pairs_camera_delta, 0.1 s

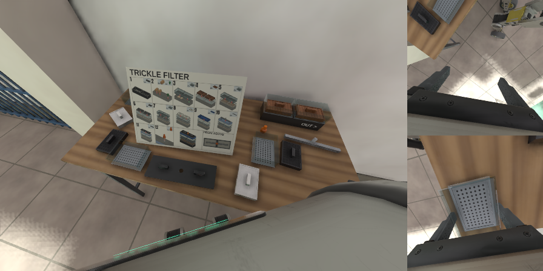R 443 235 417, 0 59 81, 24 -79 57, 89. L -433 101 208, 0 59 81, 26 78 -56, 110. Base. Head -15 54. Camera 510, 0 -59 -81

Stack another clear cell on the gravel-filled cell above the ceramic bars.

R: position x=+0 y=-4 z=-5 rotation rx=+0.1 ry=+0.0 rz=+0.0 grip=-10
